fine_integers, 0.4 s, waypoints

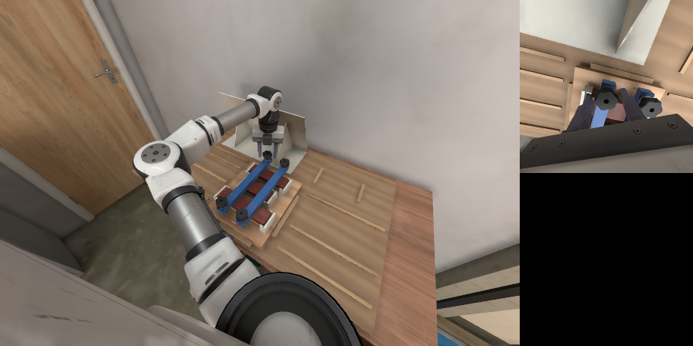R 769 170 136, 1 0 -100, 22 -98 0, 48. Base. Camera 246 26 589, 66 22 -72, 32 -95 0
76926,16967,13586,31217,3425,79,4798,0,0,0

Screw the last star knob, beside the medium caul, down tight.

76929,16964,13596,27296,15414,53,4798,5,11,-1
